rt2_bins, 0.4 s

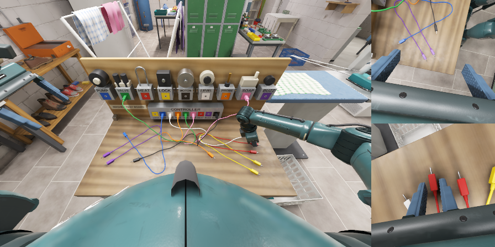R 461 -358 25, -10 -50 -86, -99 17 1, 23. L 379 402 326, 1 -43 -90, -100 -1 -1, 110. Base. Head 0 49. Camera 107 0 576, 66 0 -75, 0 -100 0

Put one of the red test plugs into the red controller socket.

0 128 126 121 128 128 128 202 128 128 128 128 128 128 0 128 128 128 128 128
